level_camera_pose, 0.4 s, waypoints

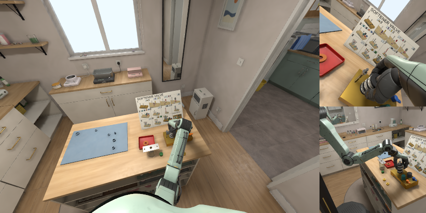R 91 759 540, 0 100 0, -25 0 97, 36, tips 20 28 149, 27 84 150, 5 83 150, -16 78 145. Camera 860, -1 67 75, 100 1 0
R523690385500600500475500597036t500500500i500500500m500500500r500500500

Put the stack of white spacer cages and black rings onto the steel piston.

R522691385500600500475500597022t500503500i500498500m500499500
